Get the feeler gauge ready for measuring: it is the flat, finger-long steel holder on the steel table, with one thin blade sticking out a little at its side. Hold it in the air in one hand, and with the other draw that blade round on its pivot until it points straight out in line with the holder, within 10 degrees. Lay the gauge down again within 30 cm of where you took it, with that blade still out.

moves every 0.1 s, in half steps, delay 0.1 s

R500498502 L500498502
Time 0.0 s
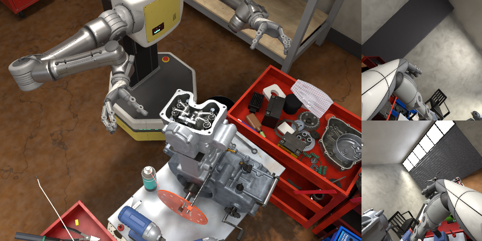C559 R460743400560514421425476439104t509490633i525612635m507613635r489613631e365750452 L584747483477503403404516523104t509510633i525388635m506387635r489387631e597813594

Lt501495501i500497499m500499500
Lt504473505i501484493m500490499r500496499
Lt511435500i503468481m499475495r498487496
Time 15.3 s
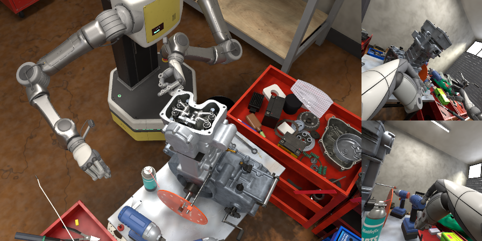C559 R439792372567560456519429432010t517532622i518570624m507547580r489543571e350791480 L483776448433530432430507571000t523452587i519450634m506453581r489457572e559815537

hold
hold
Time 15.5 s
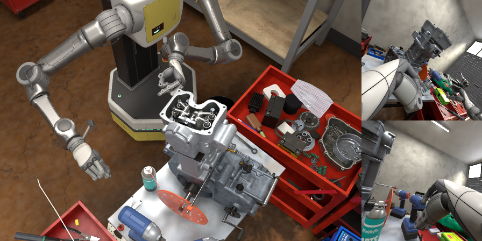C559 R439792372567560456519429432010t517532622i518570624m507547580r489543571e350791480 L483776448433530432430507571000t523452587i519450634m506453581r489457572e559815537

R500496500
R498492496498502500500
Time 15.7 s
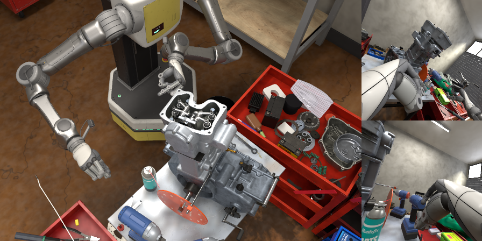C559 R439792372567560456519429432010t517532622i518570624m507547580r489543571e350791480 L483776448433530432430507571000t523452587i519450634m506453581r489457572e559815537

R494488488496504502500
R492484478494506502500
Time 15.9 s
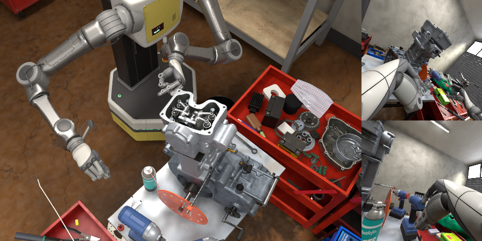C559 R438791370566560454519428433010t517532622i518570624m507547580r489543571e350791479 L483776448433530432430507571000t523452587i519450634m506453581r489457572e559815537

R488482470494508504500
R484484464494510506500
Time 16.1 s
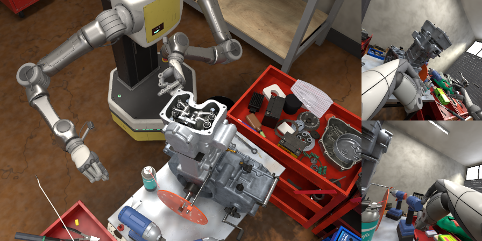C559 R437790367564560451518427434010t517532622i518570624m507547580r489543571e351790477 L483776448433530432430507571000t523452587i519450634m506453581r489457572e559815537

R482490460496512508500e508494482
R482500458500512512500e510496480
